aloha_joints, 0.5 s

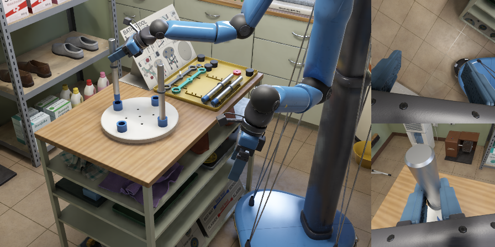R joints -4 22 76 -18 -43 -159, 753 -215 271, 83 -15 -54, -18 -98 0, 24. L joints 44 -3 118 11 -101 124, 379 450 231, 30 4 -95, -24 -96 -12, 94. Torso joints 842. Base. Camera 595 1431 1047, -6 -83 -56, -100 8 -1
[0.771, -0.048, 2.059, 0.185, -1.756, 2.162, 1.00, -0.070, 0.383, 1.333, -0.308, -0.755, -2.774, 0.25, 0.842, 0.000, 0.000, 0.000]

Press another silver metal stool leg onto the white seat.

[0.771, -0.047, 2.058, 0.185, -1.755, 2.162, 1.00, -0.067, 0.381, 1.255, -0.333, -0.678, -2.739, 0.00, 0.842, 0.000, 0.000, 0.000]
